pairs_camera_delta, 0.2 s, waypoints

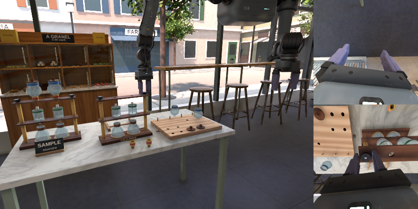R -72 -75 1086, 1 97 25, -82 15 -54, 38. L 604 -82 872, 2 97 25, 98 -7 20, 94. Base. Camera 1181, -2 -97 -25

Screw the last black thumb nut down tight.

R: rotation rx=-0.5 ry=-25.2 rz=-6.5 | L: position x=+0 y=+0 z=+0 | base forward=+0 left=+0 turn_left=+0.0
